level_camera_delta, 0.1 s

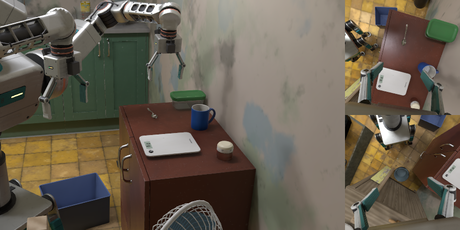R -309 520 1170, 0 100 0, 51 0 86, 144. L -10 559 1628, -4 99 10, 95 1 30, 118. Camera 796, 1 41 91, 100 -4 0

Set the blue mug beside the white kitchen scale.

R500500500500500500501 L557535501504534500500
